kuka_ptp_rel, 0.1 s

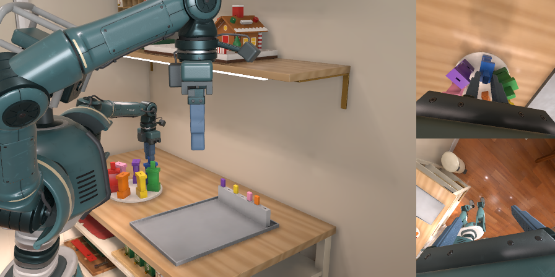R joints -16 144 43 78 -39 110 -153, 388 -283 540, 0 0 -100, 0 -100 0, 110. L joints 81 106 -95 58 -81 80 -10, 162 770 136, 0 0 -100, 64 -77 0, 24. Torso joints 470. Base. Camera 402 -987 737, 0 96 -28, 100 -1 -1

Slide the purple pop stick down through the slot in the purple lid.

R: PTP_REL {A1 -0.08, A2 0.23, A3 0.07, A4 -0.52, A5 0.06, A6 0.29, A7 -0.17}
L: PTP_REL {A1 0.45, A2 0.07, A3 4.93, A4 0.83, A5 -2.97, A6 4.45, A7 2.67}
SET_torso({t1 -2.0})
